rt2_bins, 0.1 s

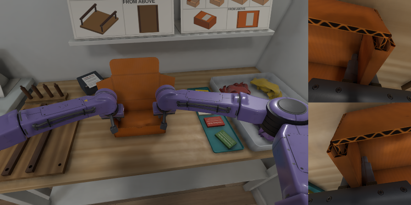R 583 -105 843, 38 -1 -93, 1 100 0, 13. L 590 116 844, 38 -1 -93, 2 100 0, 14. Base. Head -7 46. Camera 130 -10 1404, 69 -8 -72, -12 -99 0

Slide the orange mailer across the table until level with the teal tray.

0 128 128 127 128 128 128 162 128 128 127 128 128 128 164 128 128 128 128 128
